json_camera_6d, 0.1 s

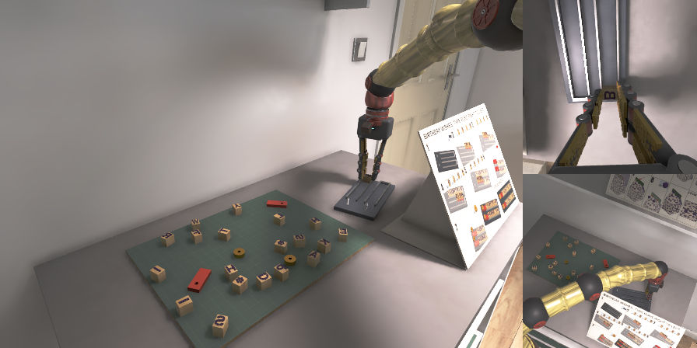R 340 -4 992, 1 91 41, -83 -22 51, 23. Base. Camera 445, -1 -91 -40
{"arm": {"position": [0.340, -0.004, 0.992], "rotation": [-0.560, 0.343, -0.754, -0.829, -0.220, 0.515], "gripper": 0.023}, "base": [0.000, 0.000, 0.000]}

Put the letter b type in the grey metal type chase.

{"arm": {"position": [0.340, -0.004, 0.993], "rotation": [-0.560, 0.342, -0.755, -0.829, -0.219, 0.515], "gripper": 0.034}, "base": [0.000, 0.000, 0.000]}
